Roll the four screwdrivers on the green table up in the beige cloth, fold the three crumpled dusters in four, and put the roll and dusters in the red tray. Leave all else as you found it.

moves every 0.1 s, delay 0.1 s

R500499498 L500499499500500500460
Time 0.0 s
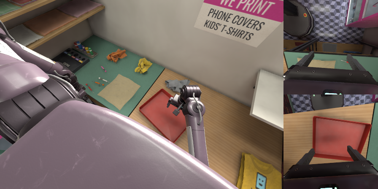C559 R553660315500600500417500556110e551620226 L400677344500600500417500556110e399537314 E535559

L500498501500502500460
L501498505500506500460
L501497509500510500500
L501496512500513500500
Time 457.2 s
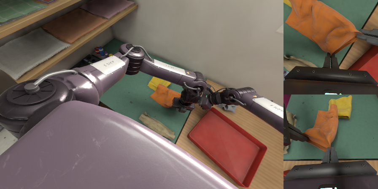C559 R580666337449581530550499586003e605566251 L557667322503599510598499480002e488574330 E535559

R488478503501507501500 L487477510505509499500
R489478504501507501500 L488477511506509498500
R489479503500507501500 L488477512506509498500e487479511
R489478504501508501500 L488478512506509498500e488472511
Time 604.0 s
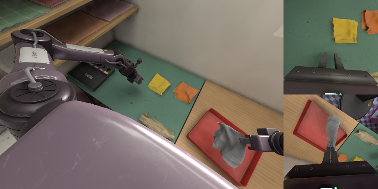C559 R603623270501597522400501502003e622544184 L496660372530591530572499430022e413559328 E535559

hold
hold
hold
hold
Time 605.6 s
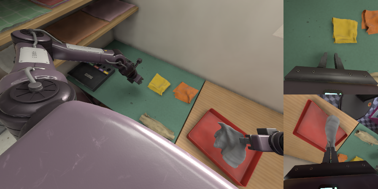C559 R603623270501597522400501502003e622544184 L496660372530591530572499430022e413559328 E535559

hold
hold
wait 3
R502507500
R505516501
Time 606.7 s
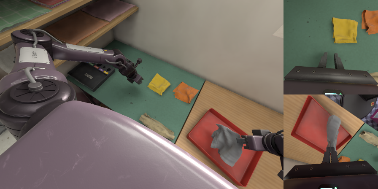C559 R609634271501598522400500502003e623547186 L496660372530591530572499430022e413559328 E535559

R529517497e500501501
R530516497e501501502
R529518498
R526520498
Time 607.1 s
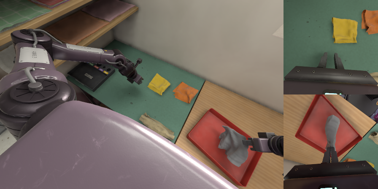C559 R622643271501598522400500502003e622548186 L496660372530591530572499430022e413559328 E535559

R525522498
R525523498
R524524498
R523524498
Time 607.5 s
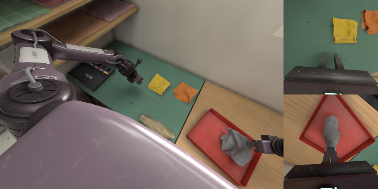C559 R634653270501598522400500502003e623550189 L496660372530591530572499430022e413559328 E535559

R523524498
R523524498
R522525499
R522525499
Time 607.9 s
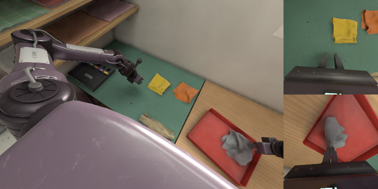C559 R645665270501598522400500502003e624554195 L496660371530591530572499430022e413559328 E535559

R522525498e501511523
R521525498
R521525499
R520525498
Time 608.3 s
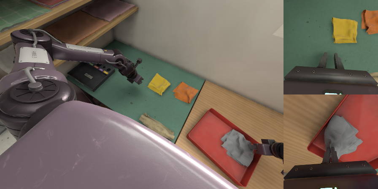C559 R654676270501598522400500502003e624558203 L496660371530591530572499430022e412559328 E535559

R515519498
R508511499
R503504499
hold
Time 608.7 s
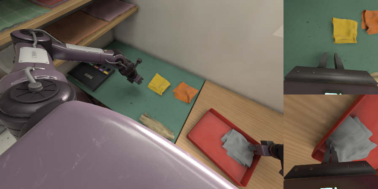C559 R660684270501597522400500502003e622565210 L496660371530591530572499430022e412559327 E535559

hold
hold
R499499500500500500515
hold
hold
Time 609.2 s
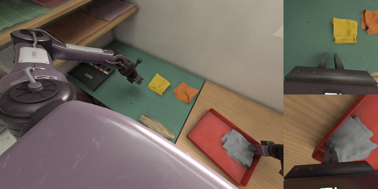C559 R660684270501597522400501502003e622565211 L496660371530591530572499430022e412559328 E535559

hold
hold
hold
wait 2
R499492499
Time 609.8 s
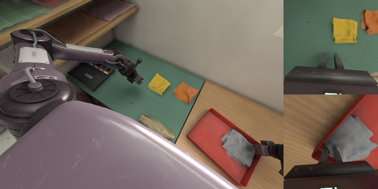C559 R660684270501597522400501502018e622565211 L496660371530591530572499430022e412559328 E535559

R499485499
R498478498500501500500
R496473498
R493472497500504500500
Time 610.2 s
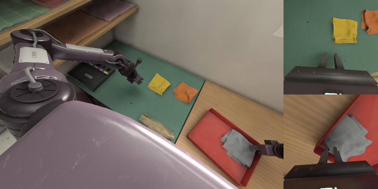C559 R660677270501597522400501503018e623562207 L496660371530591530572499430022e412559327 E535559

R489474496500507500500e502485485
R486476494500507500500
R483478493500506501500
R481481492500506501500
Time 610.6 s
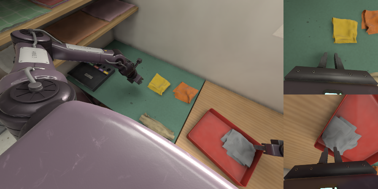C559 R655666268503597522401501512018e624555199 L496660371530591530572499430022e412559328 E535559

R479483492500506500500
R478484492500506500500
R478486491500506500500
R483490493500504500500
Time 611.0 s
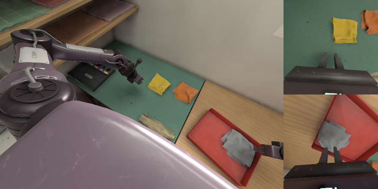C559 R646658264505597522402501521018e623552189 L496660371530591530572499430022e413559328 E535559

R489494495500502500500
R494498498
hold
hold
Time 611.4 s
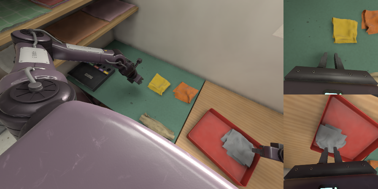C559 R642656263506597522403501524018e622551185 L496660372530591530572499430022e413559328 E535559

hold
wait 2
R499499498
hold
hold
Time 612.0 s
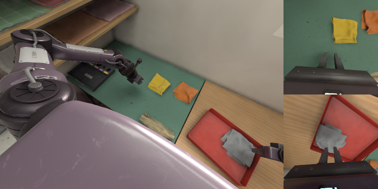C559 R642657263506597522403501524018e622551184 L496660372530591530572499430022e413559328 E535559

hold
B500497500
B500488500
R500500499 B500476500
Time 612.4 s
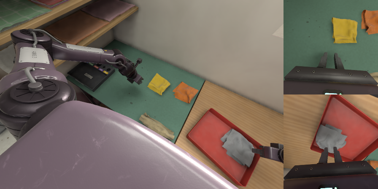C559 R642656262506597521403501524018e622551184 L496660371530591530572499430022e413559328 E535559

B500464499
B500455499
B500448499
B500445500
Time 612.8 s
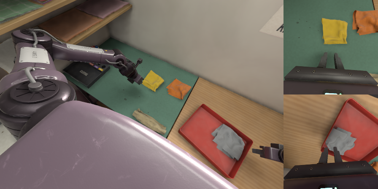C559 R643657262506597521403501524018e620551185 L497660371530591530572499430022e411559329 E535559

B500446500
B500450500
R497498500500500500500 L497500500500500500500 B500456500
B500465500
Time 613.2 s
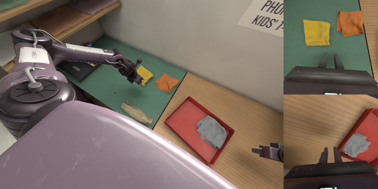C559 R642657263506597522403500524018e619551187 L495660372530591530572500430022e410559330 E535559

R497498501 B500476500
B500488500
hold
hold
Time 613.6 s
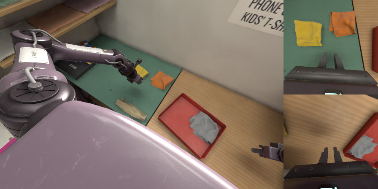C559 R641657263505597522403500524018e620551186 L495659372529591530572500430022e411559329 E535559

hold
hold
hold
hold
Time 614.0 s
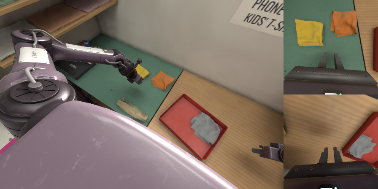C559 R642656263506597522403501524018e623551184 L496660371530591530572499430022e413559327 E535559

hold
hold
hold
E497500
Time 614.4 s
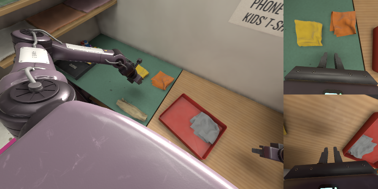C559 R642657263506597522403500524018e622551185 L496660371530591530572500430022e412559328 E535559

E479500
E449500
E418501
E398501
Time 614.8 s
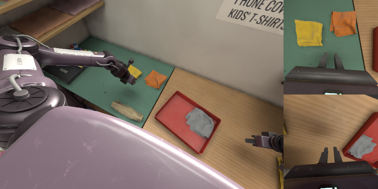C559 R637657280503597522401500512018e627551200 L478660370526591533580500440022e401559316 E527559

E396501
E414500
E446500
hold
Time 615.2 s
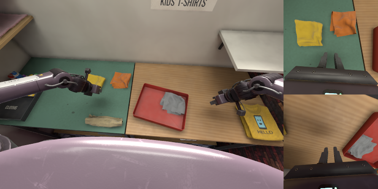C560 R606657332494597521405500470018e630551255 L424660348510591541598500478022e376559268 E503560

hold
hold
hold
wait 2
R494499498500501500510 L508498499500504500506
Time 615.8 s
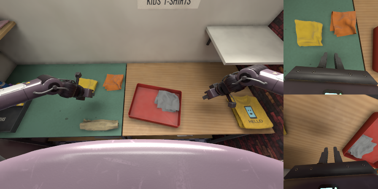C560 R600657338492597521406500465018e628551262 L418660344507591541599500484022e375559261 E500560

R486499497499503500500 L516497499501508499500
R479500496498504500500 L524496499501512498500
R475500496498505500500 L530497499501515498500
R474500496498506500500 L533496500501516499500
